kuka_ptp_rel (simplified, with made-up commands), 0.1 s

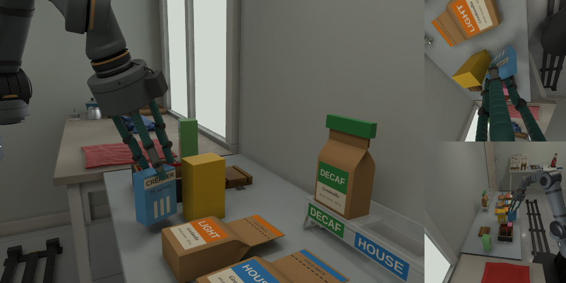R joints -36 96 31 89 6 70 -27, 486 -205 915, 34 16 -93, -84 -38 -38, 43. Torso joints 674. Base. Camera 365 -765 1113, 38 89 -26, 92 -39 0

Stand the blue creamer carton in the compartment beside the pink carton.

PTP_REL {A1 -1.18, A2 0.49, A3 -2.21, A4 1.09, A5 0.03, A6 -0.89, A7 5.11}
GRIP(40.1)
